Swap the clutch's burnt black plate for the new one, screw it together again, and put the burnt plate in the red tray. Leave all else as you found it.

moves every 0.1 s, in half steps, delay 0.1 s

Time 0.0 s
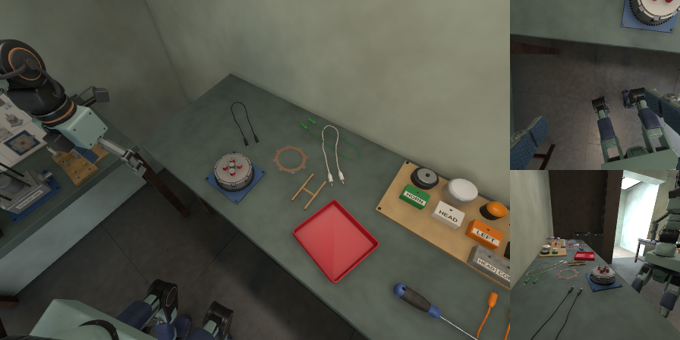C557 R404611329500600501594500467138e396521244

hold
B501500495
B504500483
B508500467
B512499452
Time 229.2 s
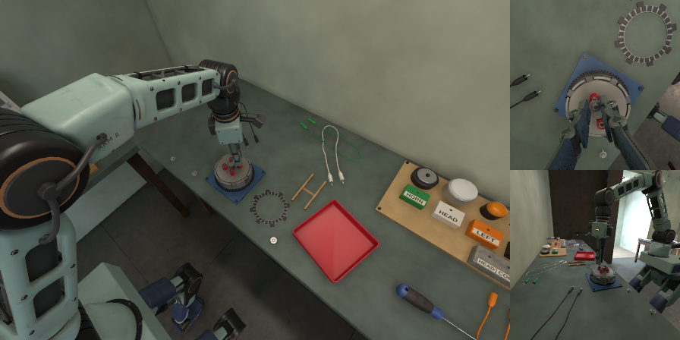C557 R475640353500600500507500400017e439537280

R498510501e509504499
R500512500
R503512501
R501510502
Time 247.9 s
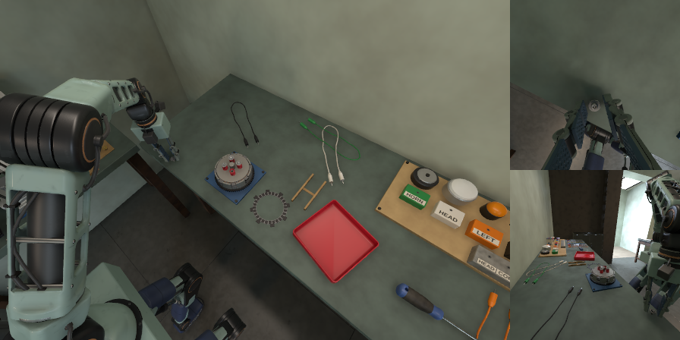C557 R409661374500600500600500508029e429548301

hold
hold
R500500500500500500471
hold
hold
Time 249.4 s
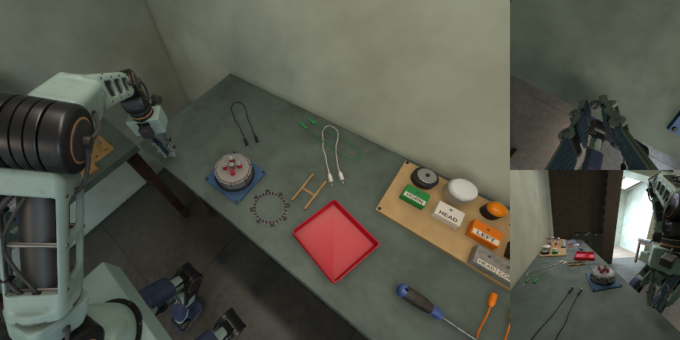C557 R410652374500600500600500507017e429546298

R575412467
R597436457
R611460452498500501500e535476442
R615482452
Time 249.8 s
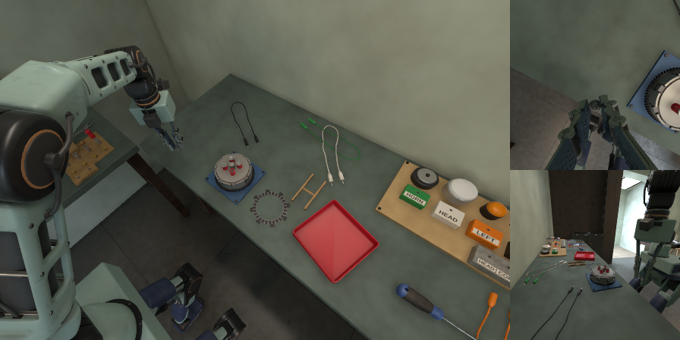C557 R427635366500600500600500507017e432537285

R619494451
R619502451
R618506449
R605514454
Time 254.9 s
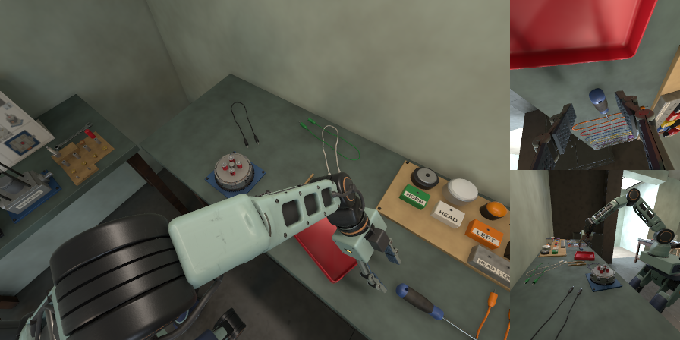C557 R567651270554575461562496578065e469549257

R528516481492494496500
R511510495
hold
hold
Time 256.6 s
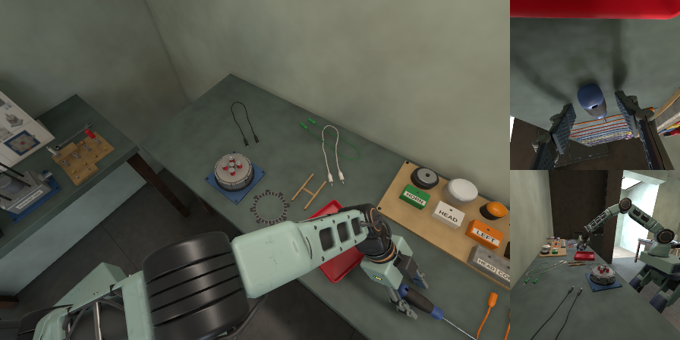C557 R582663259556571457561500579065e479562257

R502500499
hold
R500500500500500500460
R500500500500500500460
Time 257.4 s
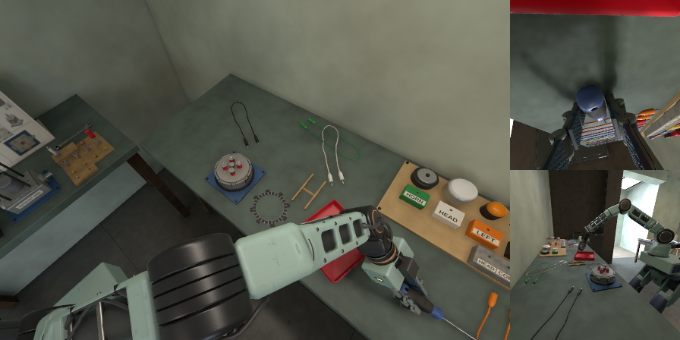C557 R583663258556571457561500579033e480563257

R500500500500500500490
R500500500500500500490
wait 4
R498486501
R494470502502500503500
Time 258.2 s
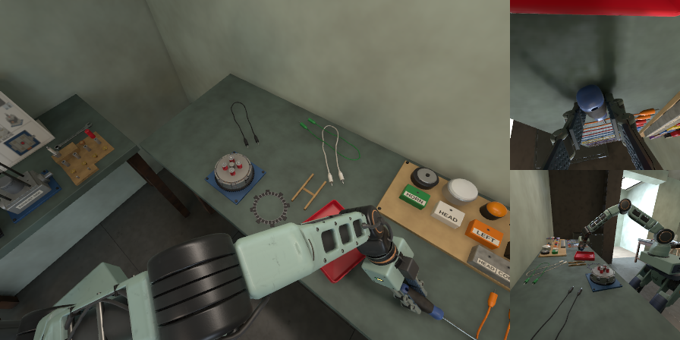C557 R582663259556571457561500579032e480563257

R479446508508500511500
R461428515515500521500e474452452
R439416525524500532500e469448438
R423414529531500542500e470456436
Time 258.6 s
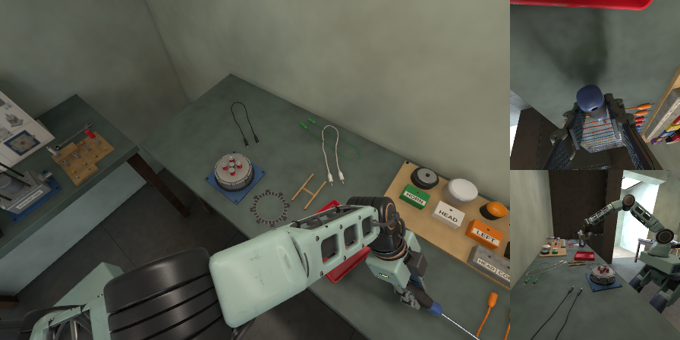C557 R576650261548580463561500580032e476555251

R414410533536500548500e477468438
R411414533539500553500
R411418530544500560500
R417424524546498563500
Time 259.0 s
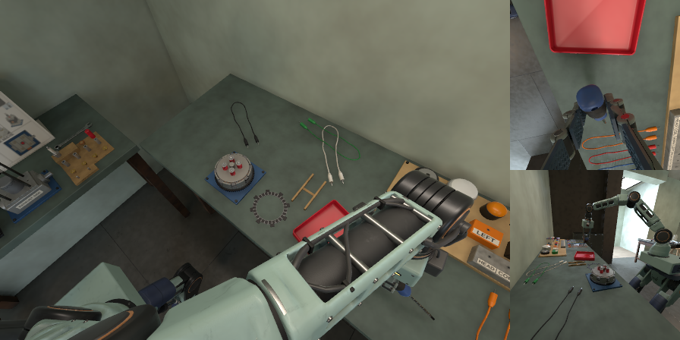C557 R560634267521596485561499579032e470548238

R420436519546498563500
R424448516546500563500
R428464511547500565500
R431482506546498566500
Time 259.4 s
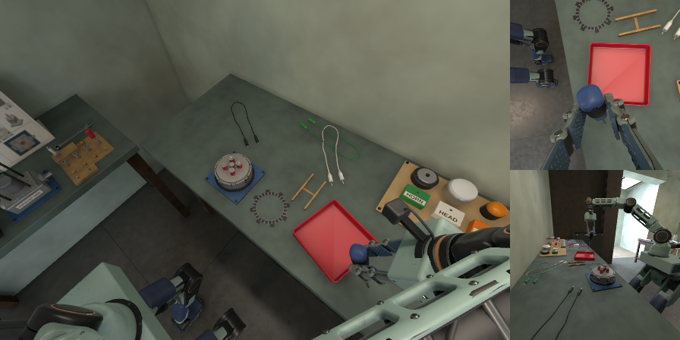C557 R541618272472593523561499579032e477556230

R443514503542498561500
R457540501537500553500
R474544498524500534500
R489534498511500516500
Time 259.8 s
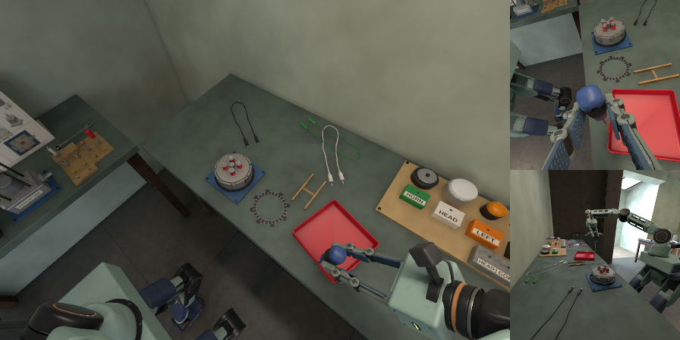C557 R531622273439564547561500579032e486574224

R494518499503500505500
R499506498501500502500
R500500500
hold
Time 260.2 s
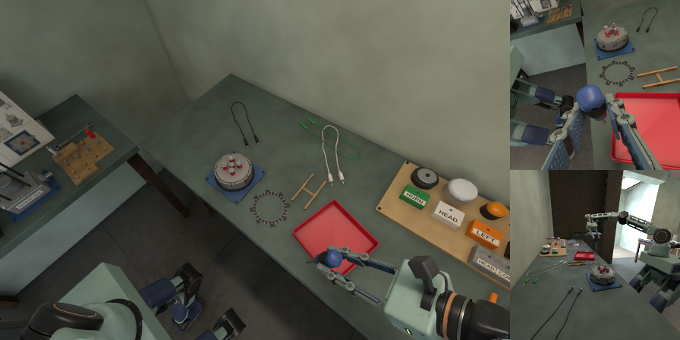C557 R530626273436560549561500579032e488580222

hold
R500502500
R500506500
R500510500
R500510500
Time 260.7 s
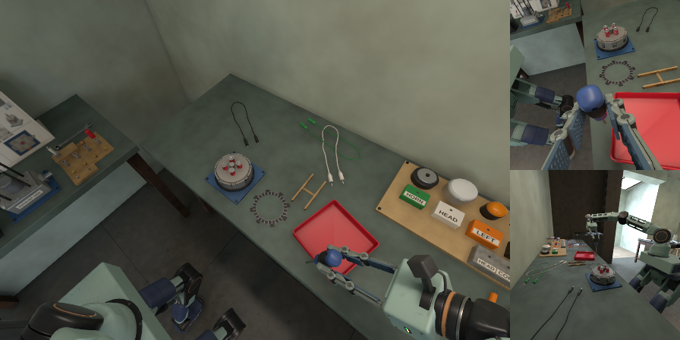C557 R530626273436560549561500579032e488580222

R500510500
R500512500
R500512500
R500512500
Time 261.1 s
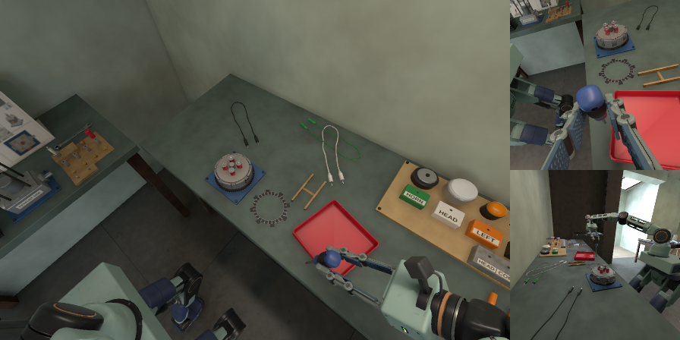C557 R530628273436560549561500579032e488581222

R500500500
hold
hold
hold
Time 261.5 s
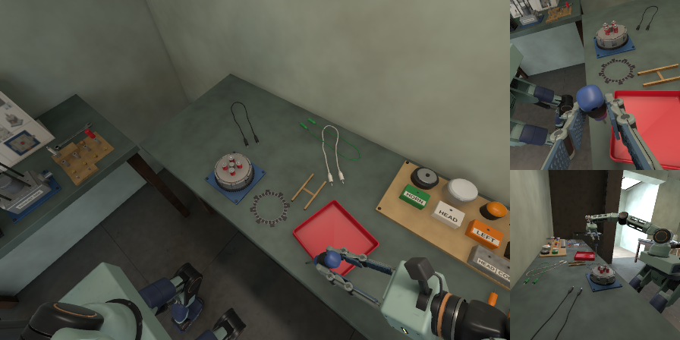C557 R530629273436560549561500579032e488581222

hold
hold
R500502500493500490500
R498504501485500479500
R499502503473500465500
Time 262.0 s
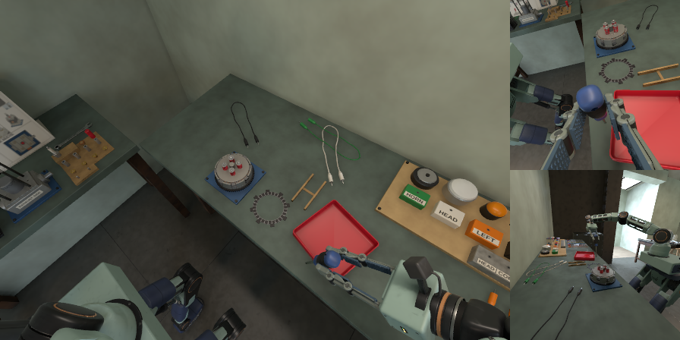C557 R529629273438562548561500579032e488579221

R499502503466500455500
R498502504463500450500
R496500505464500452500
R498500504469500458500
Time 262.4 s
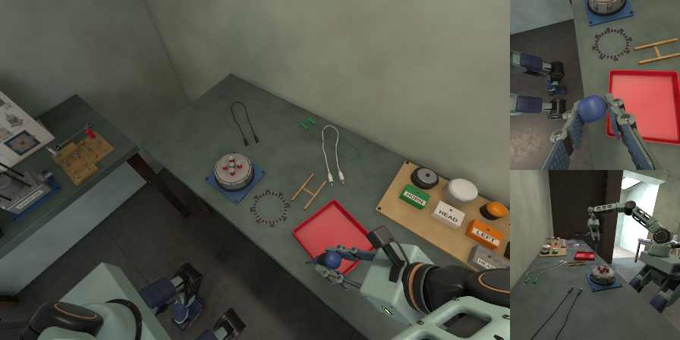C557 R529628273461587530561500580033e475556222

R499500503476500466500
R501500502486500480500
R501500502
hold
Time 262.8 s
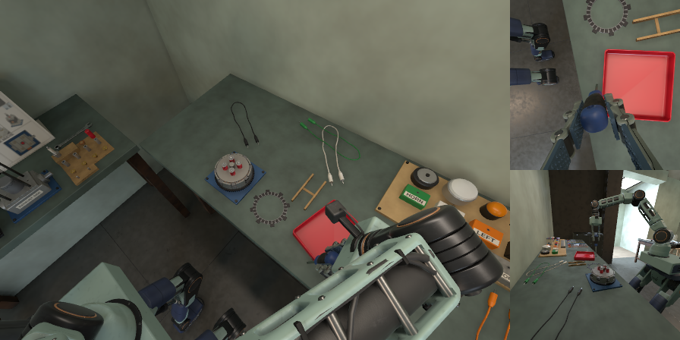C557 R528628274482597514561500580032e463543227

hold
R498490501
R498476504
R487458519501494497500
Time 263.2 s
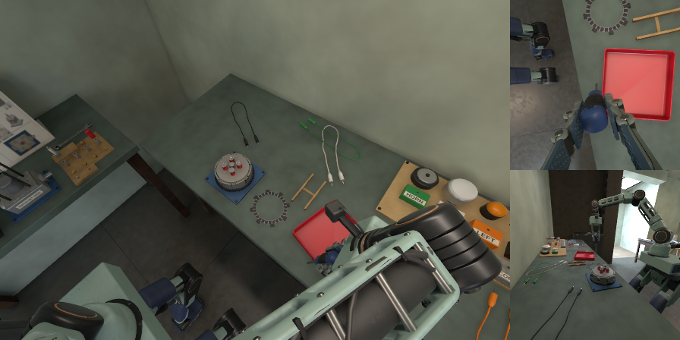C557 R528627274483598513561500580031e463542227

R471448539499486496500
R452448565499478496500
R439456584501474494500
R434468590500472493500
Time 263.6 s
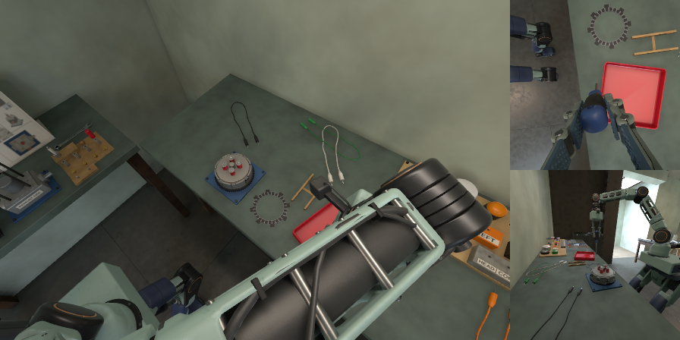C557 R522617282485598511553498585031e458538231

R432472591502470492500e473480528
R430474595502468492500e481486528
R430476595500468493500
R430478595498468494500
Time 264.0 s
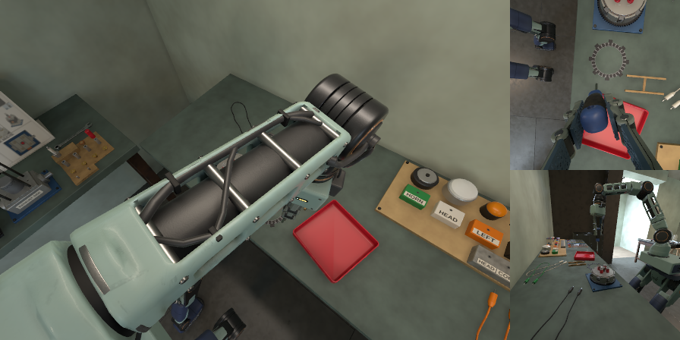C557 R508611302489599508532496595031e452533238

R431476594499470496500
R432476591501470494500
R434478590501470494500
R432478591498468494500
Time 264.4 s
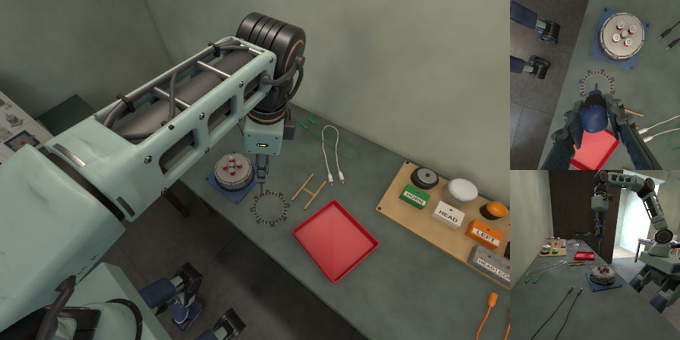C557 R493606323492600505509496600031e450533247

R433478593498468494500
R431478594499470496500
R432480591499470496500
R441490580498474497500
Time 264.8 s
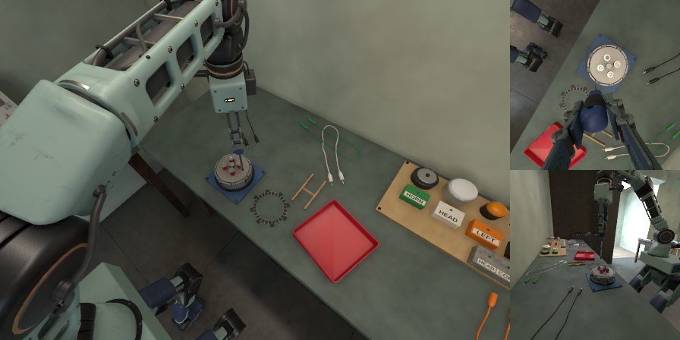C557 R478601344496600501485498599031e451536261

R452498565498478497500
R473512538
R490520514502496499500
R500514500
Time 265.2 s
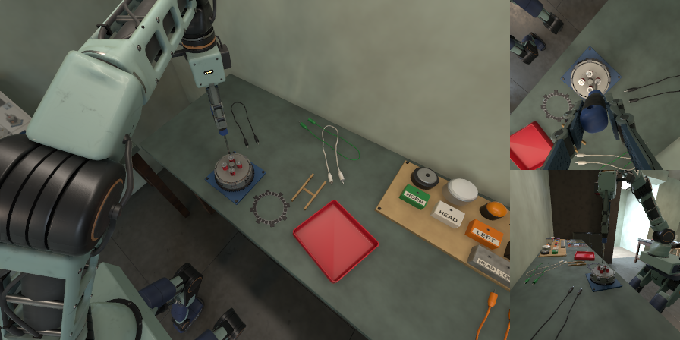C557 R468601358499600499469501595031e451540274

hold
hold
R500508500
R503516501
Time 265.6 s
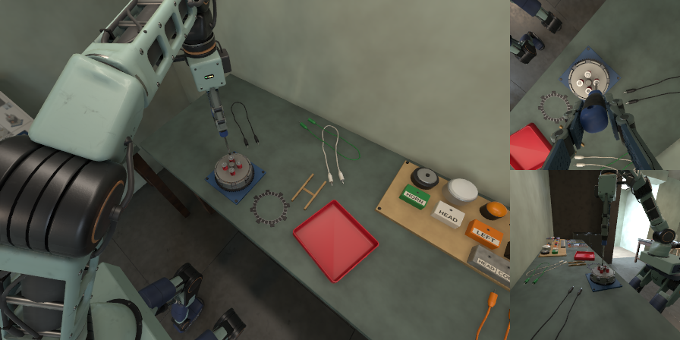C557 R468602358499600500469500595031e451540273

R504514502
R501508502
R500508500
R500508500
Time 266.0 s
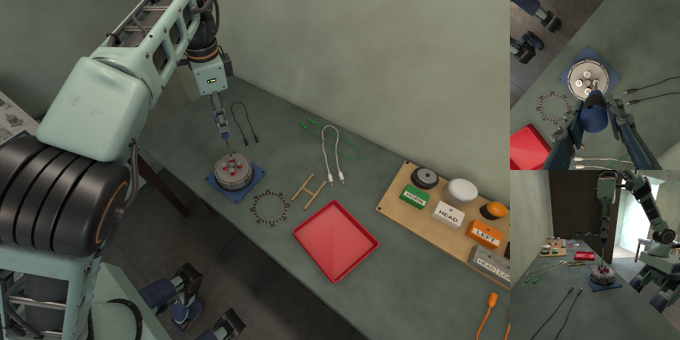C557 R468605359499600500469500595031e452541274

R500506500
hold
hold
R500506500498546501500e499498498
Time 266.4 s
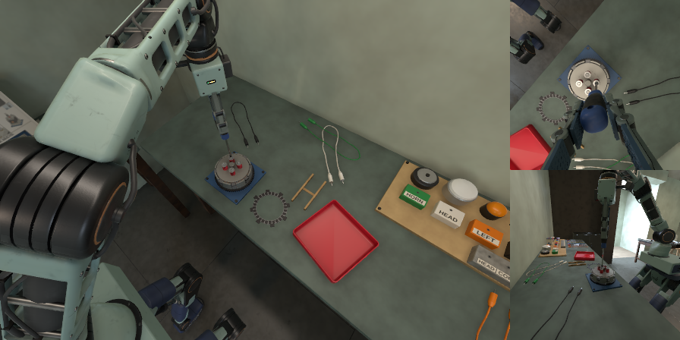C557 R468606358499600500469500595031e452541273

R497506499498594501500
R497504499500614500500
R494504499499616498500
R496504501497614499500
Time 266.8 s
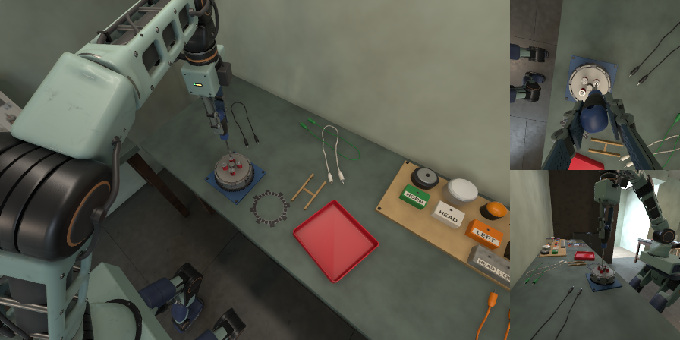C557 R468606358498600501535499594031e449538273

R497504502497612499500
R497504502498612501500
R496504501498616501500
R497504502497614499500
